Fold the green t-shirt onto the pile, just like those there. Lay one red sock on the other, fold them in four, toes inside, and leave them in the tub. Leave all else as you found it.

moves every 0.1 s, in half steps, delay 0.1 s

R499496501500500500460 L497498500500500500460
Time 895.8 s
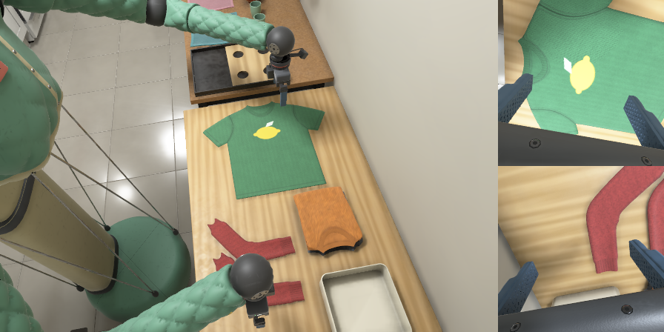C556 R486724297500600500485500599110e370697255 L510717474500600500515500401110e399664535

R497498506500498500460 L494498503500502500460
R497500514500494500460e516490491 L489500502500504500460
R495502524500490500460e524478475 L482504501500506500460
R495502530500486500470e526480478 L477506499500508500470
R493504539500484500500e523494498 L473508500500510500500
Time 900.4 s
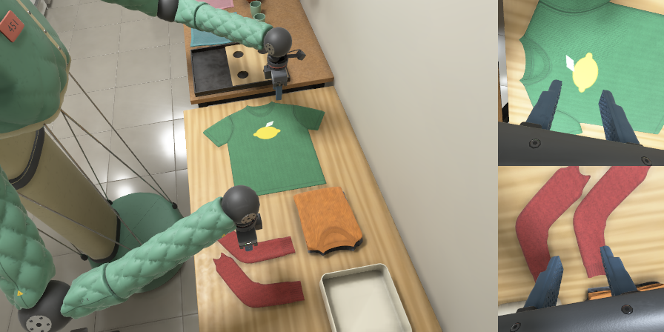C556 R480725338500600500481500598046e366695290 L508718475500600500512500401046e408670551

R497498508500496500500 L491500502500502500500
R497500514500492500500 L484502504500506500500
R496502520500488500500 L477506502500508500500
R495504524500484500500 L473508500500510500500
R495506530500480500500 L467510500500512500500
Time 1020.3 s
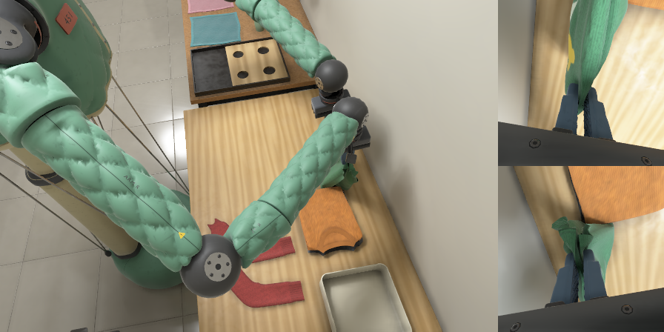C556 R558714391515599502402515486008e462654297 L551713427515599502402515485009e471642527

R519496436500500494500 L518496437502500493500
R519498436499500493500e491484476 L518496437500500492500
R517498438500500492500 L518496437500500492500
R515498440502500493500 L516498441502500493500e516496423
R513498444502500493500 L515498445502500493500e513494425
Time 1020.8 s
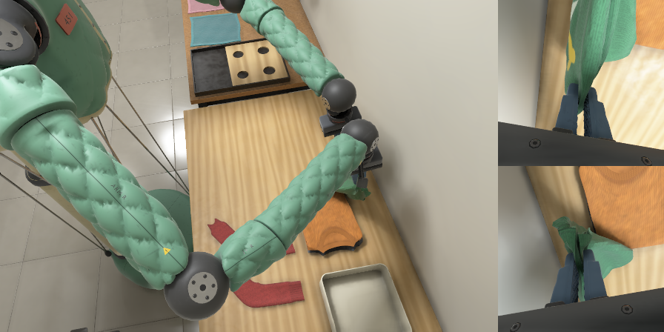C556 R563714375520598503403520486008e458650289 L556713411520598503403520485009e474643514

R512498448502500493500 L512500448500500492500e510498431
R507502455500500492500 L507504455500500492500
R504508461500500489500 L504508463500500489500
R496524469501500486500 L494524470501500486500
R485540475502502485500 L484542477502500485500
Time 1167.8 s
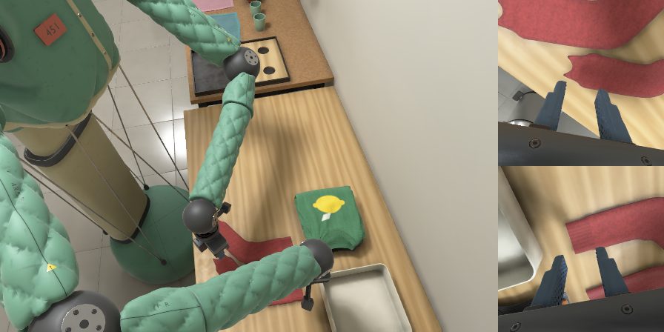C556 R516745312491600499401491492036e427617267 L456745337506600493565491425036e477672464

R501530504 L497530503
R501534501500498500500 L500536503
R500538500 L499538501e489508488
R500538500 L497538503
R497538503 L497538503
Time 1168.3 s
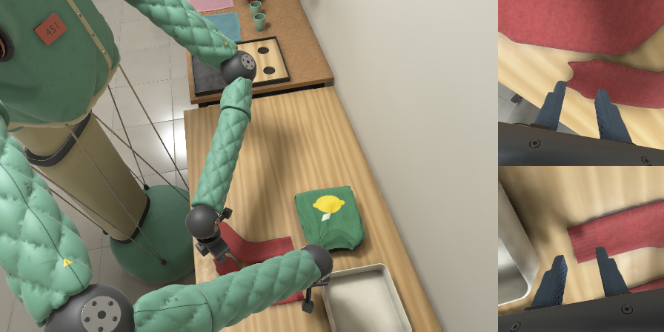C556 R517755312491600499401491491036e429623270 L456754337506600493565491425036e474675463

R498536504e517532528 L497538503
R497532503e516530526 L500532503
R499526501e515526525 L500526503
R500518503 L499518501
R500510503 L497512503
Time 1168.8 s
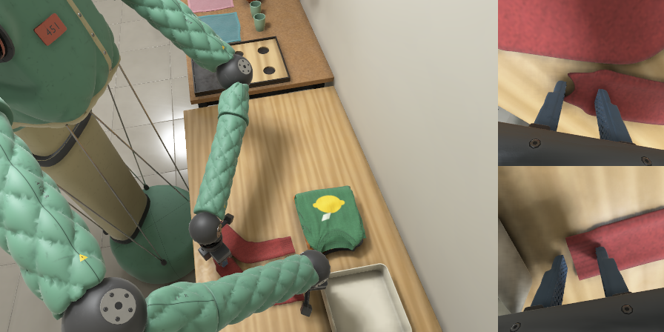C556 R517764312491600499401491491036e431628274 L456764337506600493565491425036e471679463

R499502501 L499504501
hold
R497502500500500500500 L499502501
hold
R497502500500500500497 L499502501500500500497
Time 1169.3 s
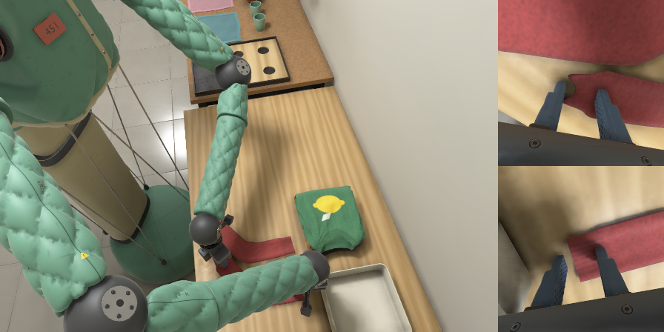C556 R517765312492600499401492491036e431629275 L455765337506600494565491425036e470679462

hold
R496502501500500503500 L500502500499500499500
R494502500500500503496 L501502499497500497497
R493502501500500503500
L503502497497500497497
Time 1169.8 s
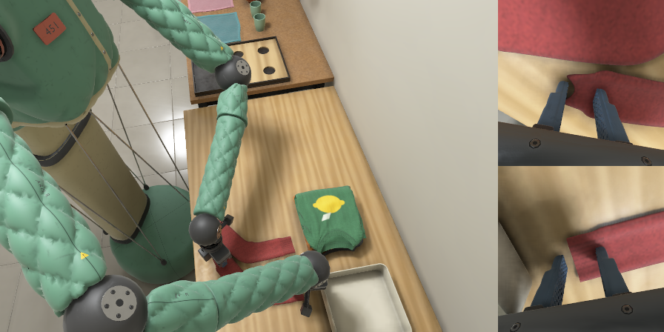C556 R517765312492600500401492490036e431629275 L455765337506600494565491425032e470679462

R490502501498500504500 L504502496
R490502501498500504497 L504502496496500498497
R490502501 L506502495494500497500
R490502501501500504497 L504502496496500496497
R489502500500500506500 L504502496496500496500
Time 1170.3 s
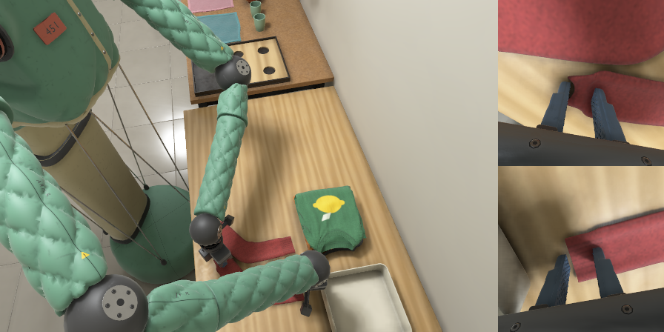C556 R516765312490600499401490491027e431629275 L456765337506600493565490425026e470679462

R489502500498500504497 L504502496496498496497
R489502500498500504500 L504502496
R489502500498500504497 L504502496494500497497
R489502500 L506502495
R490502501501500504497 L504502496497500497497
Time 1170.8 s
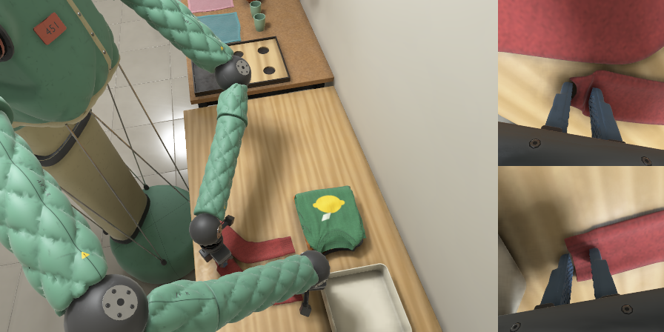C556 R515765312488599499401488491022e431629275 L457765336508599491565488425021e470679462

R490502501500500506500 L504502496496500496500
R490502501498500504497 L504500496496500496497e502496493
R490502501 L503500497e502496493
R490500501500500503497 L503500497497500497497e499498493
R489500500500500506500 L502500496e497500494
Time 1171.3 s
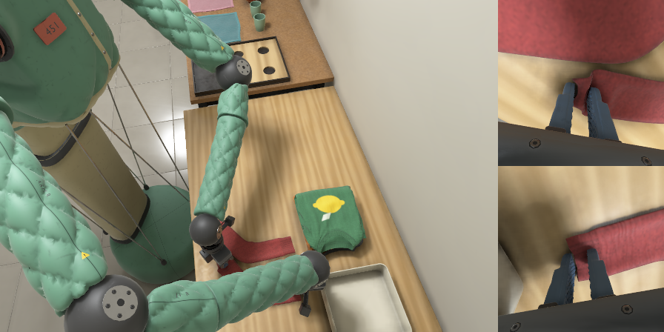C556 R515765312487599499401487491014e431629275 L458765335509599490565486425015e470679462

R492500500498500504497 L500500497496500498497e497500494
R493500501500500503500
R494500503500500503497 L500500500499500499497
hold
R496500501500500500497 L499500501499498499497
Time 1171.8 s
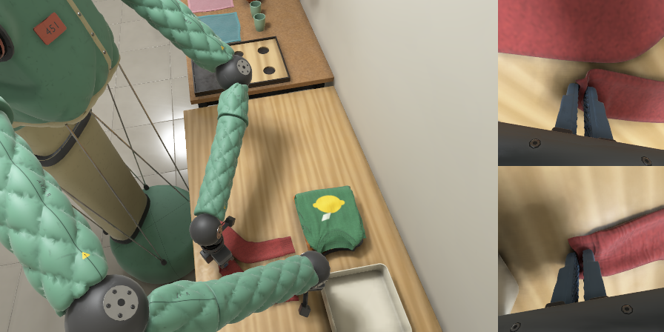C556 R513765312484599499402484490008e431629275 L458765335510599489564485425009e471678462

hold
hold
L499498501500500500497
R499500501500500500497
hold
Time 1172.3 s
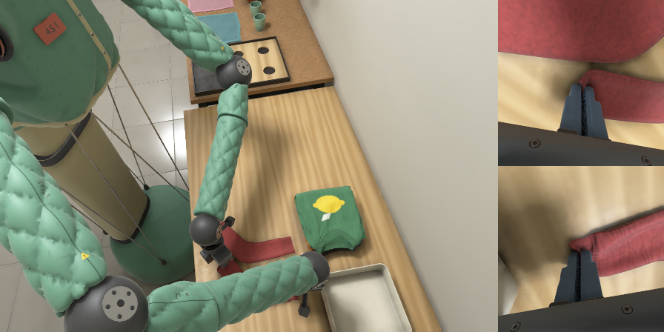C556 R513765312485599499402485490002e431629275 L458765335510599489565485426003e470679462

R499498501 L497498503
R499492501500500500505 L497492503
R499486501 L497486503500500500505
R499476501499500499500 L499476501
R499468501 L499468501
R499464501 L497466500
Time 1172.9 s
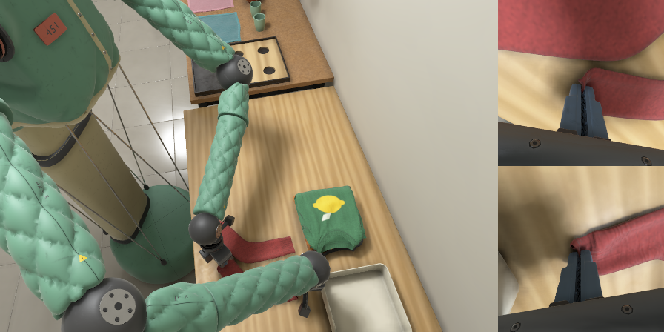C556 R513763311485599499402485490003e430628273 L458763335510599489565485426003e471678462

R497462500 L497466500501502501500e510486488
R494464500 L499466499e512484486
R494468497500500497500 L499466496501500501500e509488486
R497474500 L499474496e503492486
R496478498 L497480497
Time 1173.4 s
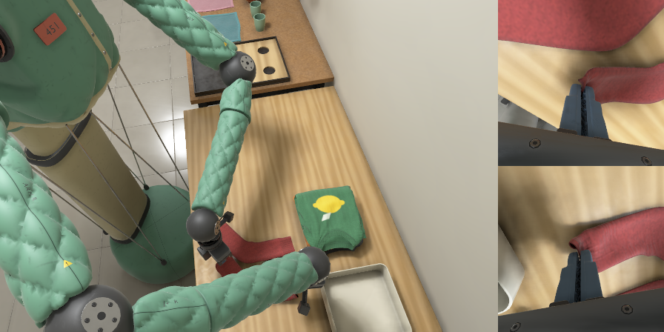C556 R512754311486599499401486490003e428623269 L458754334509599489565486425003e474675462

hold
hold
L500498503
hold
hold
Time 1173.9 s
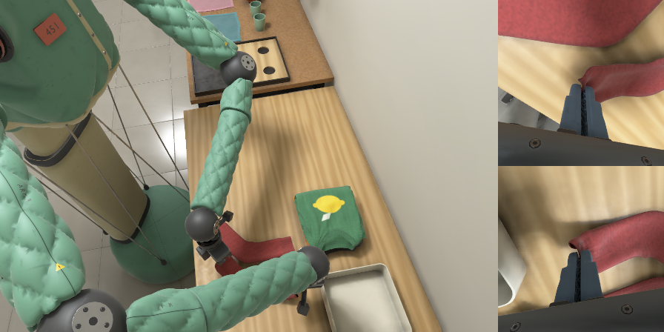C556 R512752310486599499401486490003e427621268 L458752333509599490565486425003e474674461

R499496501
R499494501 L497494503
R497488503 L497490503
R496484504e508498506 L497484503
R496480504 L494480503
R495474507 L493476504500498500500
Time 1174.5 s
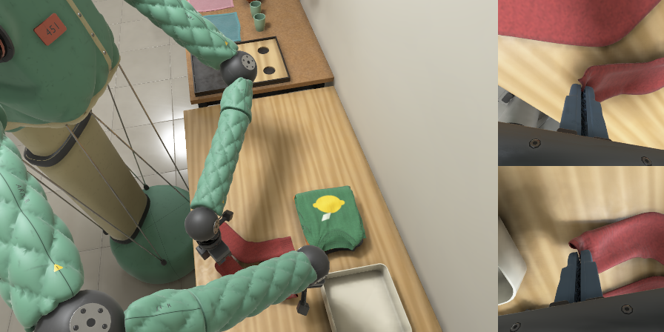C556 R512751310486599499401486490003e427620267 L458750333509599490565486425003e475674462

R493472510 L491474505
R491470511500498500500 L491470508
R490470512 L490470510500498500500e509490498
R490472515 L488472511
R489474518500498500500 L488476514500498500500
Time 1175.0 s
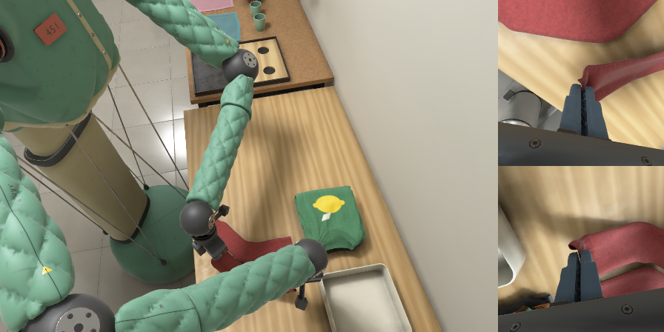C556 R510744312487599499402486489003e425616265 L456744334509599490566486426003e476673463

R488478522500496500500 L485480516500498500500
R485480528 L482482519500496500500
R482484533499496501500e515498510 L478482523500496500500
R483486538 L479486527500496500500
R486488538500496500500 L480490529500496500500
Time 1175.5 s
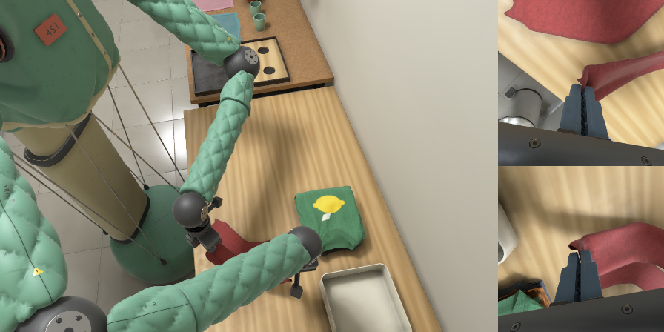C556 R507739318486599498402486486003e425614264 L452739339510599490568486428003e477673466

R486490538 L485492531
R490496536500496500500 L489496529500498500500e504500516
R493502537 L493502528500496500500e502500517
R497510535 L497510530e499504520
R499516534500498500500 L496516531e498506521
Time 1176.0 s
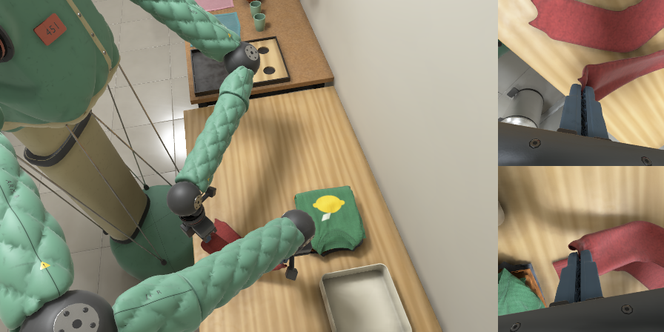C556 R504738328486599498402486483003e427614266 L448738346510599490570486430003e477674472

R499518534 L496518531500498500500e498506521
R500518533 L499520531
R502518531 L502520531
R506516530 L505518528
R509516527 L509518527
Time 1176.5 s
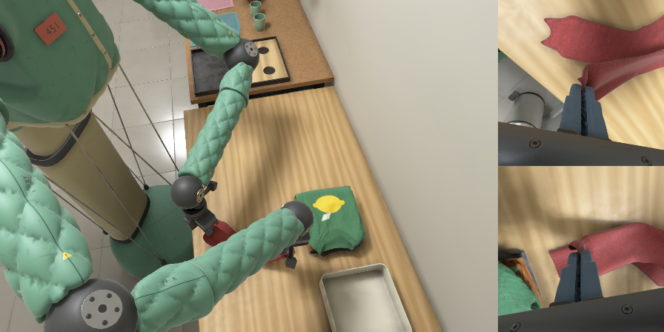C556 R505744337486599498403486482003e432618271 L448744354510599490571486431003e476676480

R507520526 L509520527
R506520524e524520529 L506518524
R505516520 L502516520e502498511
R504512516 L502516517
R502512514 L501514513
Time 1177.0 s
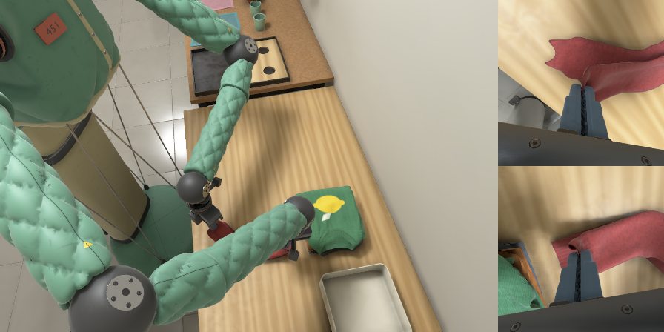C556 R507749343486599498403486483003e436622276 L451749360510599490571486431003e476677486

R502510511 L500512511
R501506507 L500508508
R500504506 L501504507
hold
hold
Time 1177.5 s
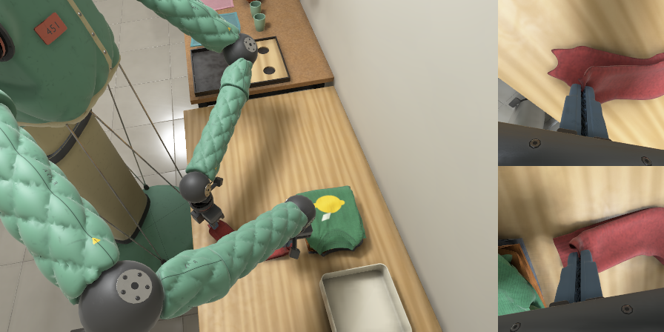C556 R508753345486599498403486483003e438624278 L451753362510599490571486431003e475678488

R499496501
hold
R498498504 L498498504
R501502507 L498502507
R504508510500500503500 L500510508499500499500
R504512513498500504500 L501514513497500497500
R504516513498500504500 L501516513497500497500
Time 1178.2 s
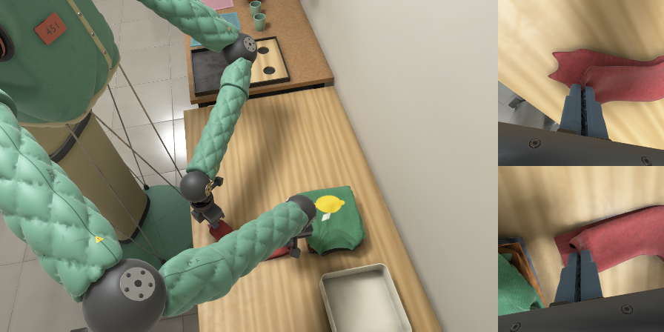C556 R509754346485599498403485483003e439625280 L451754363511599490571485431003e475678489

R505518509 L500518511497500497500e498502507
R505518509498498504500 L500520508496500496500e497502506
R503520506498498504500 L498520507496500496500e495506507
R500518506498500504500 L497518506496500498500e494506505
R498514504 L496514504497500497500
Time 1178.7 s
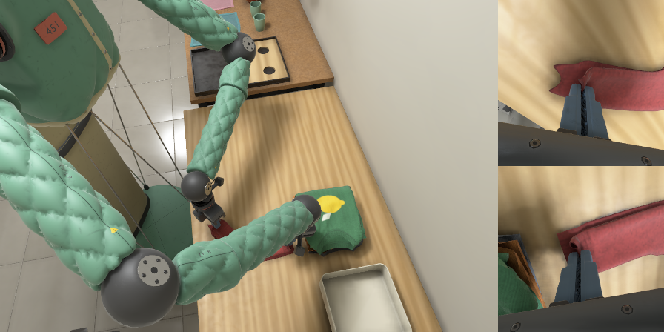C556 R510760348481598497403481482003e442630285 L452760365514598487570481431003e474680492

R501506504499500501500 L498506504
L497502503499500499500
R499496501500500500500 L499498501
hold
hold
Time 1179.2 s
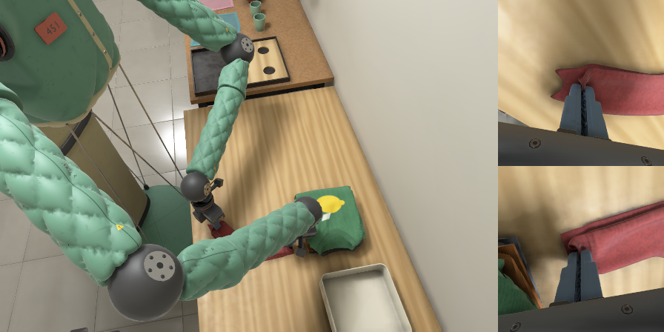C556 R510762348480598496404479482003e443631287 L451762366515598486570479432003e472681493

R500496497 L497496500
R500496494 L496496498
R499496496 L496496498
hold
hold
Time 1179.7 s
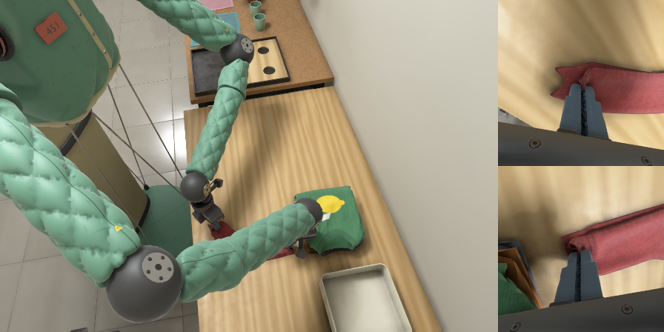C556 R511762347480598496404480482003e442631287 L451762365515598486570479432003e472681492

hold
R500496503500500500521 L496498504500500500540
R503498503 L494498505500500500540
R508496503 L490498510500500500540e493508507
R510494505500500497500 L488498514500500500540e484516512
R507494505500500494500 L485498516501500501524e480520516
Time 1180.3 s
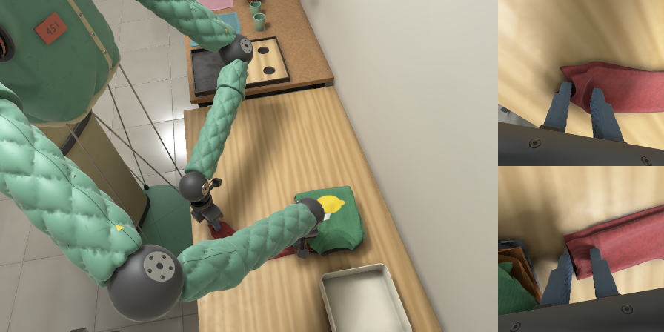C556 R512762348480598497404480482024e443632287 L450762366515598486570479432035e471682493

R506492503500500494500 L485496516503500503500e480518513
R506490503502500493500 L487492515503500503500
R508486503502500490500 L487490512503500503500
R507486502 L491486508503500503500
R506482503500500494500 L496482504503500503500
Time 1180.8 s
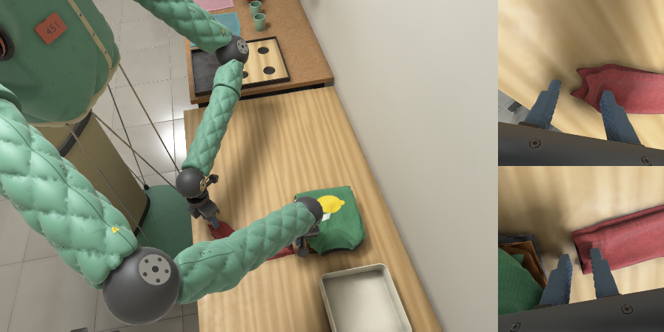C556 R514760348487599498403486482024e442630286 L446761370512598488571483431048e468685497

R497480503500500494500e500494497 L500480503
R489478502502500496500e499490493 L501480499
R483482499 L504484496
R482486498 L505486493
R489490500 L503492497
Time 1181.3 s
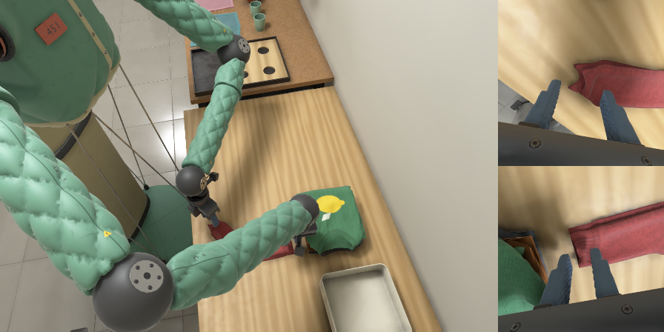C556 R513756348490599499402490482024e440627282 L447757369511599489571484431048e469684497

hold
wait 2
L499496501
R497498503
R494500503499500499500 L500500500501500501500
R491504502499500496500 L504506499
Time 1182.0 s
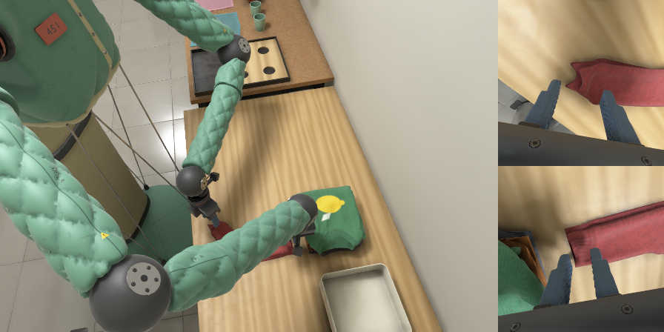C556 R512756348490599499402489482024e439626281 L448756369511599489571484431048e469684496

R489508502500500494500 L509510498503500503500
R487512504502500493500 L511514498504500504500
R490516504500500492500 L509516498504500504500
R493518504500500492500 L504520502503500503500e501498486
R496518504 L501520501e500498489
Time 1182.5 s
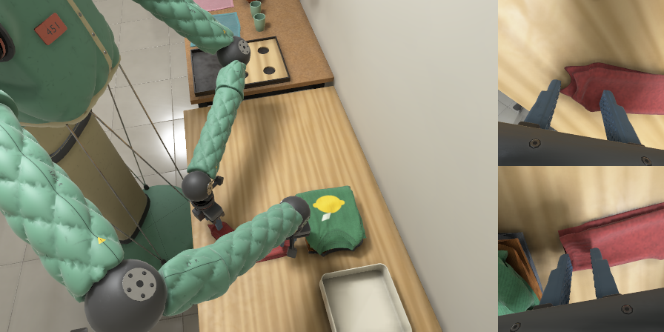C556 R510759348495600499402495482024e437628280 L450760367508599492571489431048e469684494

R499518501 L500518503
R500514503 L497516503
R499510501 L499510501
hold
L499500501
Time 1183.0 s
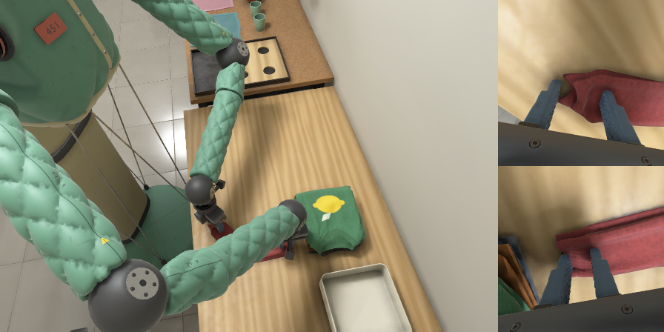C556 R509764348497600499402497482024e437631281 L450765368507599493571490431048e468685493

hold
hold
L499500501500500500497
L500502500
L501500499499500499496
L501500499
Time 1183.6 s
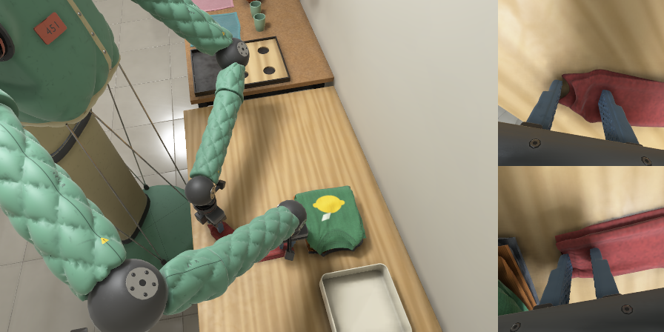C556 R509764348497600499402497482024e437631281 L450765367507600493571490430046e468685493

L501500499497500497497
L503500497
L503500497497498497497
hold
L501500499497500497497
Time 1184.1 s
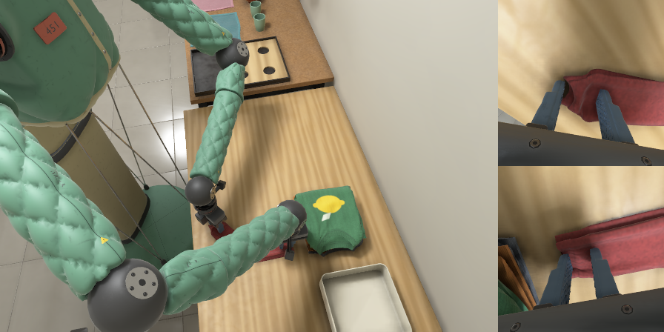C556 R509764348497600499402497482024e437631281 L451765367509599492571488431039e468685493

L503500497
L503500497497500497497
hold
L501500499497500497497
L501500499
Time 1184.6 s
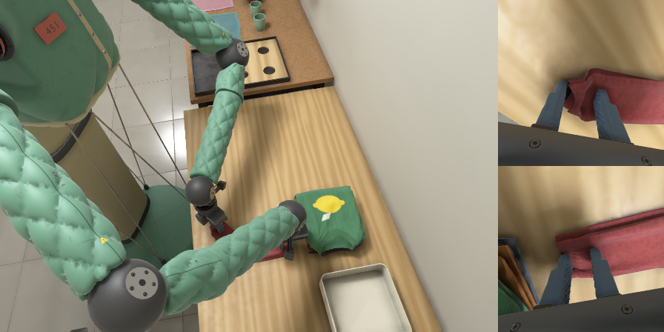C556 R509764348497600499402497482024e437631281 L452765366510599491571487431034e468685493

L501500499499498499497
L503500497499498499500
L503500497497500497497
hold
L501500499497500497497
